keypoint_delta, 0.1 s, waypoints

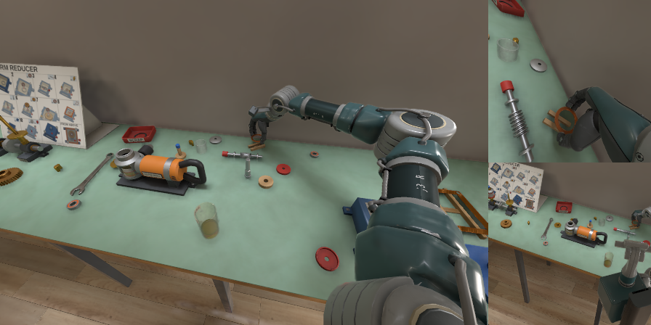R 56 420 623, -4 100 -1, -46 -1 89, 52, tips 16 13 124, 23 81 126, 6 80 125, -10 41 61, -21 40 55. Base. Head -30 42. Camera 1335, 0 67 74, 100 0 0

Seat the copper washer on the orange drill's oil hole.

R499461501494501512508501487t500504500i500499500m500497499r500500500l500500500 B500499500 E504498
